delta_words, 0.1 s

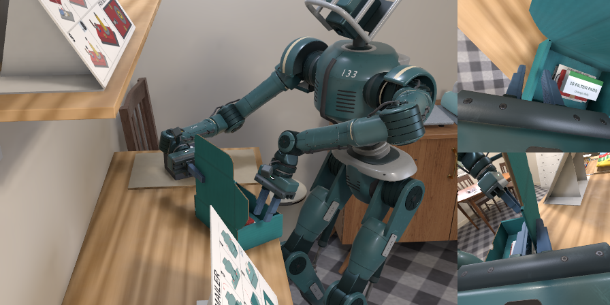R -81 731 1420, 55 17 -82, -83 0 -55, 10. L 77 782 1298, -37 91 -16, -63 -12 77, 29. Base. Camera 1670, -1 42 91, 100 2 0

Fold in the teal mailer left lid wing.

R right 0 tipaway 0 close 5 L right 16 up 7 near 15 tipaway 14 ccw 7 tipright 3 close 5 B500500500
